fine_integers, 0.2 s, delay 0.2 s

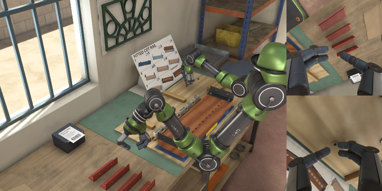R 706 -324 37, 0 0 -100, -85 53 0, 16, tips 0 -17 129, 12 16 131, -12 16 131. L 470 499 195, 6 5 -100, 55 83 8, 26, tips 0 22 129, 12 -21 130, -12 -21 130. Base. Camera -137 1187 1033, 53 -66 -54, -79 -62 -2
70560,-32389,3691,15185,-27490,-58,1632,0,-1747,12899,1152,1597,13062,-1152,1593,13081,46973,49937,19478,8989,29691,1046,2605,0,2223,12924,1151,-2110,13023,-1152,-2073,13038,0,0,0

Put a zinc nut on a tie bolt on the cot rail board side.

70444,-32240,1468,14964,-27605,32,1634,0,-1680,12893,1152,1590,13070,-1151,1675,13078,46976,49933,19481,8988,29691,1037,2643,0,2242,12932,1152,-2134,13035,-1151,-2098,13050,1,1,3
